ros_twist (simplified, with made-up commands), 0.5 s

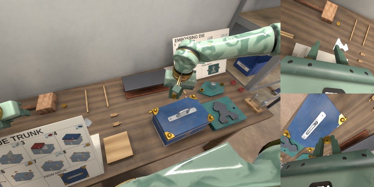R 381 -286 1045, 0 1 -100, 49 87 1, 22. L 475 312 1072, 49 5 -87, 10 -99 0, 44. Base. Camera 100 -26 1502, 58 -21 -78, -34 -94 0

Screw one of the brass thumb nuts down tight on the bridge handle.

right_twist: {linear: {x: -0.049, y: -0.185, z: -0.064}, angular: {x: 0.00, y: 0.00, z: 0.87}}
right_gripper: {position: 0.000}
left_twist: {linear: {x: 0.000, y: 0.000, z: 0.000}, angular: {x: 0.00, y: 0.00, z: 0.00}}
left_gripper: {position: 0.044}
cmd_vel: {linear: {x: 0.000, y: 0.000}, angular: {z: 0.000}}
